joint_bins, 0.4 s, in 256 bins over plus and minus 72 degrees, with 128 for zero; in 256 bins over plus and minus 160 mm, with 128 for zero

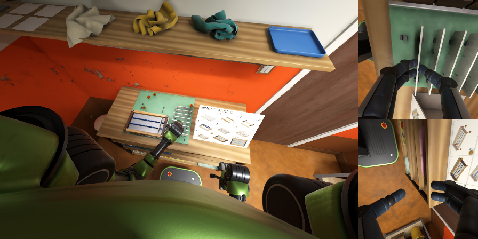R joints 1 -49 140 0 -109 -1, 186 -223 971, 38 0 -93, 93 -1 38, 45, tips 0 -32 130, 12 31 130, -12 30 130. L joints -27 -11 100 -21 -54 -147, 428 80 871, 0 0 -100, 100 -1 0, 0, tips 0 7 145, 12 -8 147, -12 -8 147. Torso joints 768. Base. Camera 93 11 1754, 45 8 -89, 18 -98 0

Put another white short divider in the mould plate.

128 128 128 128 128 128 91 128 128 128 128 128 128 128 128 128 137 128 142 123 109 137 1 128 128 128 128 129 128 128 129 128 128 128 128 128
